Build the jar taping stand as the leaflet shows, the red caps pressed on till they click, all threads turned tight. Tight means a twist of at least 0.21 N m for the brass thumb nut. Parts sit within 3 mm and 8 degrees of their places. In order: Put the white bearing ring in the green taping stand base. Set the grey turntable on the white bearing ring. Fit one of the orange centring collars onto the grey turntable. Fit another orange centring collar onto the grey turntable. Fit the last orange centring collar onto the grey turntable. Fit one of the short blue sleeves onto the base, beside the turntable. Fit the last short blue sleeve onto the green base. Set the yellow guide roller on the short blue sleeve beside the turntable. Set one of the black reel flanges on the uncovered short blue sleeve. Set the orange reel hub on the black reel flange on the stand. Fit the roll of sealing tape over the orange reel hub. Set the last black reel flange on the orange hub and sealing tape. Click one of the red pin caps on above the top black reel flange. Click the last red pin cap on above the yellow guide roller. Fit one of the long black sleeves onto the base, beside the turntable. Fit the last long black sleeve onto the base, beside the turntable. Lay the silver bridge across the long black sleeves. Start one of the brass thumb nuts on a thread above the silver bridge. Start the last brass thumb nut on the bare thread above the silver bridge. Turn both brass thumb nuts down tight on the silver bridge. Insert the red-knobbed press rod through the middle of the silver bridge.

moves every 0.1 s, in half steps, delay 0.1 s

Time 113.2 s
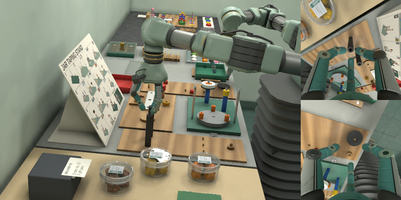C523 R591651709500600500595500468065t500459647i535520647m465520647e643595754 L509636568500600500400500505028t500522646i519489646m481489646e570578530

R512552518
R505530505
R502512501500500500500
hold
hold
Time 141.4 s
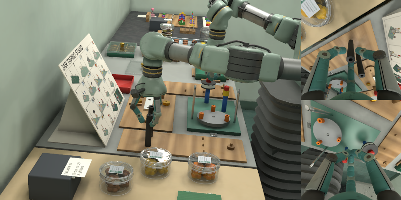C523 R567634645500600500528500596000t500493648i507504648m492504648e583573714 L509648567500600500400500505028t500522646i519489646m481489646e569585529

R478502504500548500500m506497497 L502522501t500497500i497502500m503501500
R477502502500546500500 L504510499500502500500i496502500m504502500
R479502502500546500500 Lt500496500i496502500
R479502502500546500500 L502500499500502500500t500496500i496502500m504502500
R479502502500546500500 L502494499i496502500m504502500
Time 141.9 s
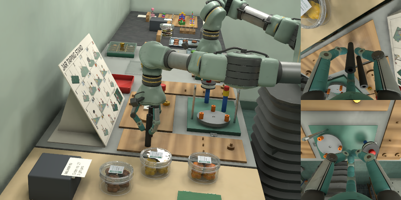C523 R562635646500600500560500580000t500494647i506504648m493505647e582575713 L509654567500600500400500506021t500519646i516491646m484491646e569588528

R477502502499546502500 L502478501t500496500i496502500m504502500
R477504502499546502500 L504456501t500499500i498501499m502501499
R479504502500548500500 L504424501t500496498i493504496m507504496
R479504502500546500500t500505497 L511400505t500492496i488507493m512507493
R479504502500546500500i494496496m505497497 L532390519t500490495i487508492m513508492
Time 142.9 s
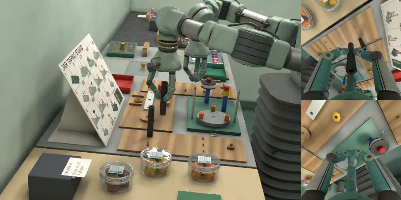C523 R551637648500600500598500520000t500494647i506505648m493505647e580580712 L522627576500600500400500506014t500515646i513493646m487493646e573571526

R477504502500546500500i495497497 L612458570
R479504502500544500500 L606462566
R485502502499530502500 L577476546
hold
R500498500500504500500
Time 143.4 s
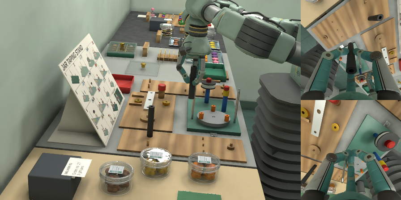C523 R546639649500600500599500487000t500494647i506505647m493505647e579582711 L545618590499600500400499506014t500515646i513493646m487493646e575565526

R502498499
Rt500503498
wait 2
Ri495498497
R504496499
hold
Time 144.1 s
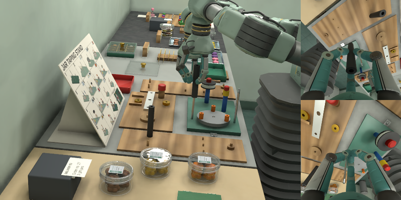C523 R545639649500600500599500485000t500493647i506504647m493504647e579583711 L546618590500600500400500506014t500515646i513493646m487493646e575565526

hold
Li487505493
R502498501
hold
R498500501500510500500 L523490515
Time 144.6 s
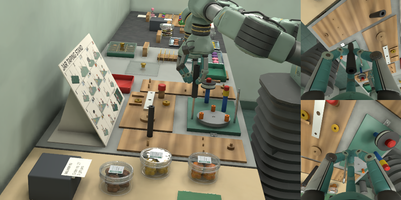C523 R546639649500600500599500485000t500493647i506505647m493504647e579582711 L546618590500600500400500506014t500515646i512493646m487493646e575565526

R489502501500524500500 L560480537e495498519
R481504501502538501500 L595474561
R479504502501544502500 L613472570
R476506504499548502500 L617474573500502500500
R478506504500548500500 L615474571
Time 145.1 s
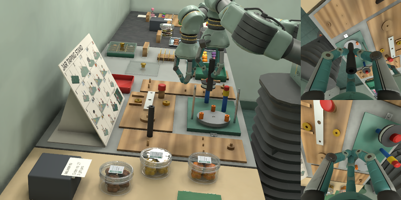C523 R542640649500600500593500463000t500493647i506505647m493504647e578584710 L561614601500600500400500506014t500515646i512493646m487493646e574564531

R477506502500548500500 L613478570
R477506502500546500500 L608480567
R477506502500546500500 L594484557
R479506502500546500500 L575486543
R479506501500546500500 L548490528
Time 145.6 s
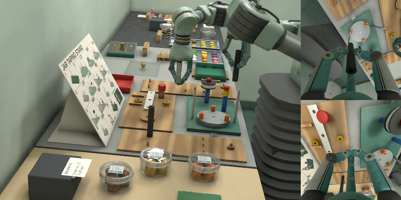C523 R537642650500600500574500433000t500493647i506505647m493504647e577587708 L585610615500600500400500507014t500515646i512493646m487493646e572560546

R479506501499546502500 L525494513
R477506500500548500500
R477506502502548501500 Li488506493
R477506502502546501500
R479506502500546500500
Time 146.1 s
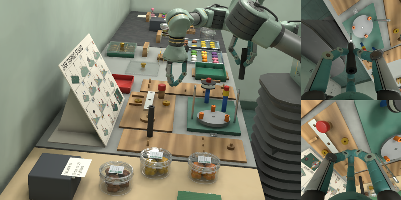C523 R531644651500600500545500411000t500493647i506505647m493504647e575589706 L589609618500600500400500507014t500515646i512493646m487493646e572559551

R479506502499546502500
R479506502499548502500t500503498
R479506501500546500500
R477506500500546500500
R477506502500546500500
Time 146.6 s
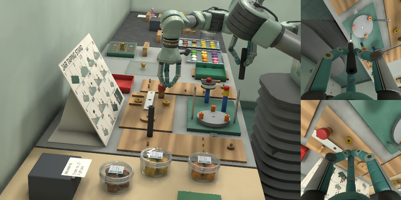C523 R526646652500600500510500401000t500493646i506505647m493504647e574592704 L589609618500600500400500507014t500515646i512493646m487493646e572559551

R479506502502546501500 L503498497
R479508502500546500500
R479508502500546500500 Lt500490495i489506494
R477506500500548500500
R479506501502548501500
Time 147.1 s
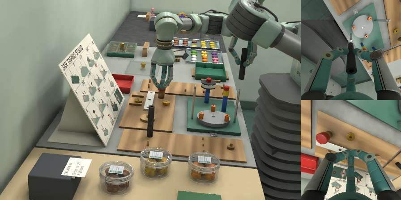C523 R520648652500600500475500403000t500493646i506504647m493504647e572595700 L589609618500600500400500507014t500515646i513493646m487493646e572559551

R479506502501546502500
R479508502499546502500
R477508502499546502500
R477508502500546500500
R479506502500546500500
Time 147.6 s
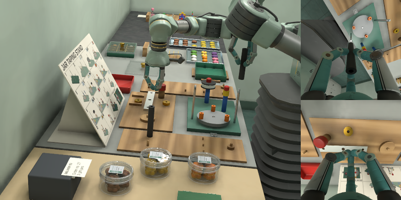C523 R515651653500600500442500418000t500493646i506504647m493504647e571597697 L589609618500600500400500507014t500515646i513493646m487493646e572559551

R479506501500548500500
R479506501500548500500
R479508502500546500500
R479508502500546500500
R479508502502546501500
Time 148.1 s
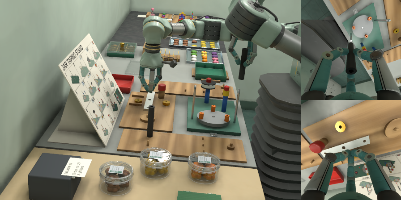C523 R509653654500600500417500444000t500493646i506504647m493504647e569599692 L589609618500600500400500507014t500515646i513493646m487493646e572559551

R479508502502548501500
R479508501499546502500
R479508502499546502500
R479506502499546502500
R479506502500546500500
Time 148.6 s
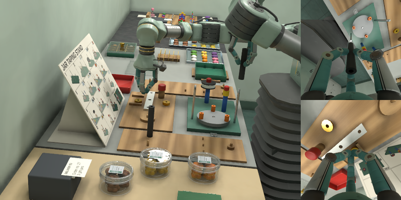C523 R504655655500600500403500477000t500493646i506504647m493504647e567601687 L589609618500600500400500507014t500515646i513493646m487493646e572559551

R481506503502544501500
R484506500500538500500
R487504501500530500500
R494502500500518500500
hold
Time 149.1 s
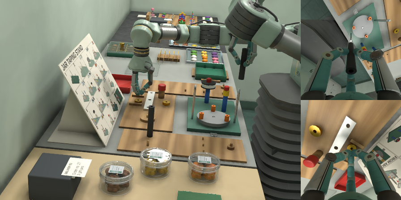C523 R499657655500600500400500507000t500493646i506504647m493504647e566602680 L589609618500600500400500507014t500515646i513493646m487493646e572559551

R502496499501502502500
hold
hold
R504498499
L501504498
L501514498
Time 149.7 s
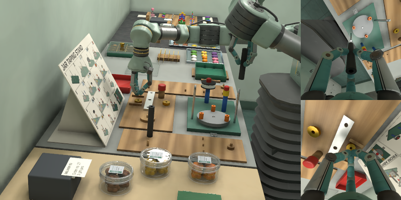C523 R499657655500600500400500509000t500493646i506504647m493504647e566602679 L589609618500600500400500507014t500515646i513493646m487493646e572559551

L501526498
L501536498
L501536498
L502530499
L502522499
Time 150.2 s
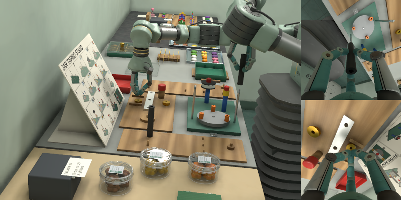C523 R499657655500600500400500509000t500493646i506504647m493504647e566602679 L588615618500600500400500507014t500515646i513493646m487493646e570564551

L502514499
L502510501
L502508499
L502508499i489505494
hold
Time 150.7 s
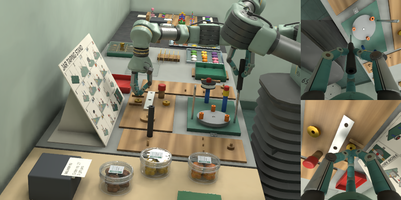C523 R499657655500600500400500509000t500493646i506504647m493504647e566602679 L588619618500600500400500507014t500515646i513493646m487493646e569566551

L502500499
hold
hold
L502516499
L502536499
L502560499
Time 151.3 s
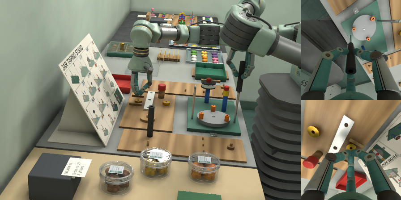C523 R499657655500600500400500509000t500493646i506504647m493504647e566602679 L588622618500600500400500507014t500515645i513493646m487493646e569567551

L502570499
L502576499e485562502
L502578499e485566500
L502578499
L502576499
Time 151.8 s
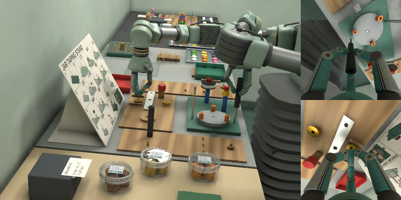C523 R499657655500600500400500509000t500493646i506504647m493504647e566602679 L588638618500600500400500507014t500515645i513493646m487493646e566579552

Rt500504498 L502568499
L503556497
L503538497
L502522499t500493496i491504496m509506495
L502510499499502502500t500498499i497501499m503502499
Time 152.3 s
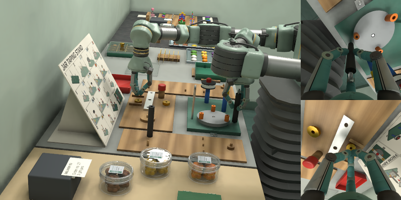C523 R499657655500600500400500509000t500493646i506505647m493504647e566602679 L589651618500600500400500507014t500515645i513493646m487492646e565589552

Lt500501500i501500500m499500500
L502500499500502500500t500502500i502499500m498499500
L502496499t500503500i503498500m498498500
L502480499t500503500i503498500m498498500
L502456499
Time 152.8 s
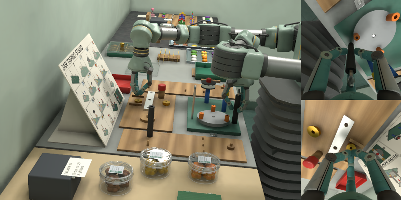C523 R499657655500600500400500509000t500493646i506505647m493504647e566602679 L589652618500600500400500508020t500518646i515491646m484491646e564590553

L502422499t500502500i502499500m498499500
L501396498i502499500m498499500
L491378495t500502501
L478374490
L451386476
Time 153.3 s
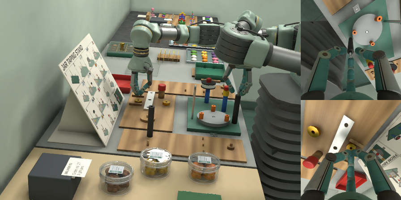C523 R499657655500600500400500509000t500493646i506505647m493504647e566602679 L588633617500600500400500508026t500521646i518489646m482489646e566578552

L425408465500502500500
L399436454i501500500
L386460448
L378480444
L377496443
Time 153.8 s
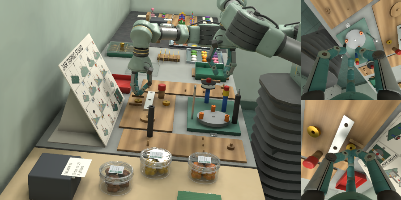C523 R499657655500600500400500509000t500493646i506505647m493504647e566602679 L568617609500600500400500509027t500522647i519489646m482489646e571564541

L376506445499502502500
L376516445
L378522446
L380530445
L382536447499502502500
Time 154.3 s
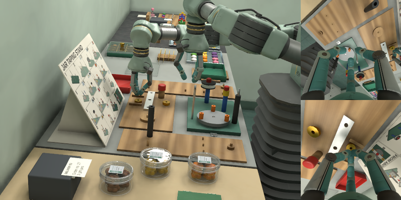C523 R499657655500600500400500509000t500493646i506505647m493504647e566602679 L540620597501600500400501510027t500522647i519489646m482489646e572565535

L386542448
L393550452
L404552457
L430552468
L456544480
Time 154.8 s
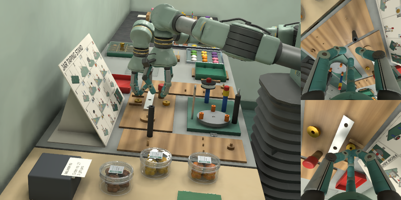C523 R499657655500600500400500509000t500493646i506505647m493504647e566602680 L515630586501600500401501510027t500522647i519489646m482489646e569572539

L480528490
hold
hold
hold
hold
hold
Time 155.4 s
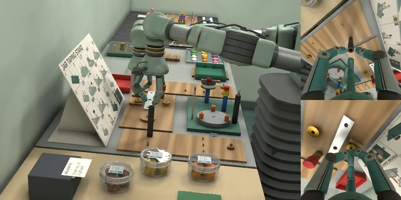C523 R499657655500600500400500509000t500493646i506505647m493504647e566602680 L511635585500600500401500510027t500522647i519489646m482489646e568576542

L504514501
L504534501
L504560501
L502574499
L504570499
L504556499
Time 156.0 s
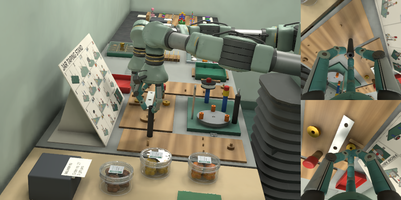C523 R499657655500600500400500509000t500493646i506505647m493504647e566602680 L511644585500600500401500510027t500522647i519489646m482489646e567582541

L504536499
L504522499t500496500i497501500m503502500
L502510499500502500500t500495500i496502500m504502500
L502502501500504500500t500495500m504502500
L502498501t500495500i496502500m504502500
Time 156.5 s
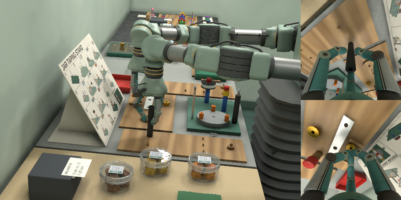C523 R499657655500600500400500509000t500493646i506505647m493504647e566602680 L511653585500600500401500511023t500519647i517490646m483490646e566587540

L504494501t500495500i496502500m504502500
L504478499t500497500i496502500m504503500
L504458499t500497498i496502498m504502498
L504426499t500493496i491505495m509505495
L507400504t500489494i487508492m513508491
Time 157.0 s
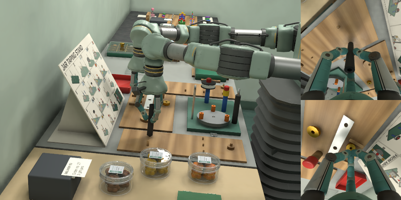C523 R499657655500600500400500509000t500493646i506505647m493504647e566602680 L511651585500600500401500512016t500515647i514491647m486492647e566586540

L522384518i487508492m513508492
L541384534e512438516
L560398554m512506493e512446516
L575412568500498500500
L585426577
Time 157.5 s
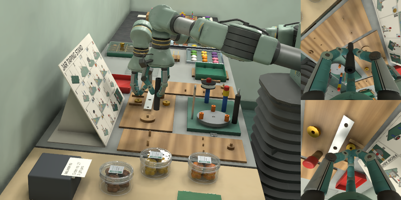C523 R499657655500600500400500509000t500493646i506505647m493504647e566602680 L516628590500600500401500512014t500514646i514492646m487493646e569572542

L589436582
L593446584
L595452586
L593458584501498498500
L587466578
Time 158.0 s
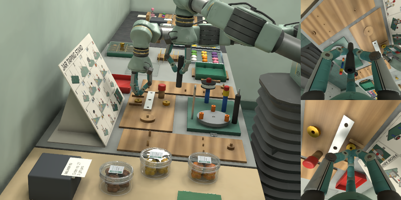C523 R499657655500600500400500509000t500493646i506505647m493504647e566602680 L535614608499600500401499511014t500514646i514492646m487493646e571562547

L570474563
L554482546
L531490525
hold
hold
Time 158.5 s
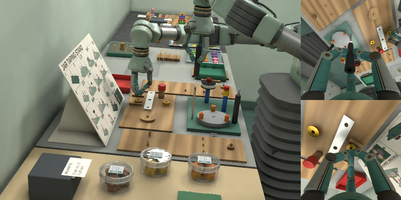C523 R499657655500600500400500509000t500493646i506505647m493504647e566602679 L550609621500600500401500510014t500514646i514492646m487493646e572558555

hold
Lm513505494
hold
L502502499
L501512496
